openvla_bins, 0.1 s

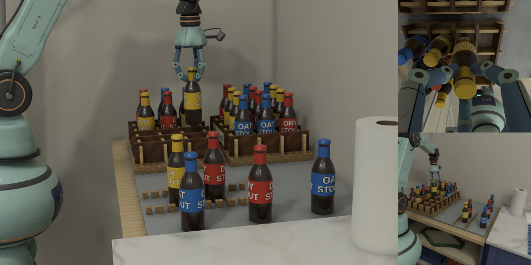R -20 -164 1656, 3 97 25, -34 25 -91, 19, tips 0 -17 145, 15 9 146, -16 10 146. Base. Camera 511, -3 -97 -25

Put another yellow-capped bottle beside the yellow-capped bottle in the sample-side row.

128 128 128 128 128 128 43 128 128 128 128 128 128 128 128 128 128 128 128
